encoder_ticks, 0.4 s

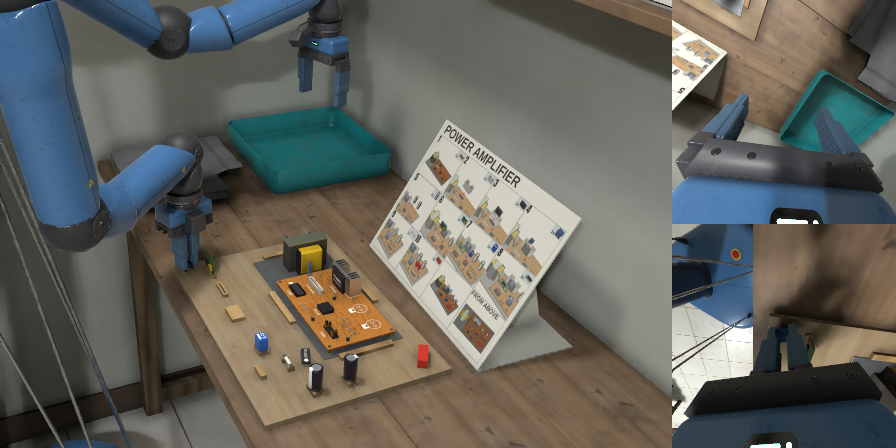R joints -46 3 89 0 -92 116, 340 50 34, 0 0 -100, 94 33 0, 14. L joints -3 47 63 0 -110 20, 680 187 276, 0 0 -100, -29 96 0, 94. Torso joints 784. Base. Camera -13 -1243 870, 40 77 -49, 90 -44 4
1529,2078,3057,2047,1006,3372,14,2018,2579,2768,2049,797,2273,94,784,0,0,2048

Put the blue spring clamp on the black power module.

1535,2077,3124,2047,941,3372,0,2017,2579,2769,2049,797,2273,94,784,0,0,2048
